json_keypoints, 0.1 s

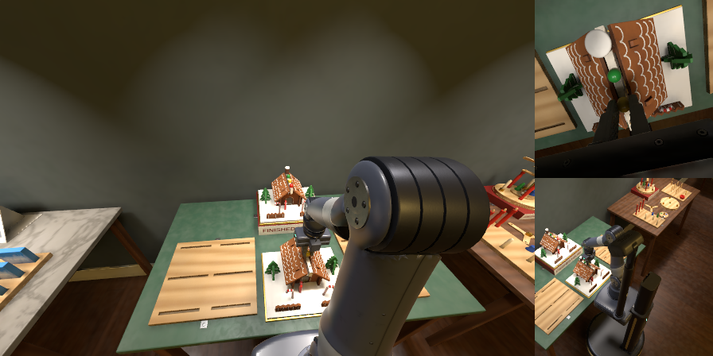R 379 -43 180, 0 0 -100, -2 -100 0, 17. Base. Camera 28 144 782, 81 -9 -59, -11 -99 0
{"arm": {"points": [378.5, -43.2, 299.7, 379.0, -24.8, 179.7, 378.1, -61.6, 179.7]}, "base": [0.0, 0.0, 0.000]}

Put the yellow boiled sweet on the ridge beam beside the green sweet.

{"arm": {"points": [378.1, -42.7, 292.9, 378.5, -25.5, 173.0, 377.7, -59.9, 172.9]}}
